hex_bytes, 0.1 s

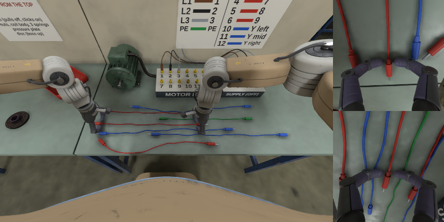R 142 566 282, 2 100 0, -18 0 98, 22, tips 0 -20 130, 0 19 130. L -306 566 287, -1 100 0, -1 0 -100, 22, tips 0 20 130, 0 -19 131. Base. Head 0 57. Camera 565, 0 84 54, 100 0 0

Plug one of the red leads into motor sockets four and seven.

7FA7FB7FE7F87FB800D3380080080080080180E800800800800800800D26800800800800800800800800800800800
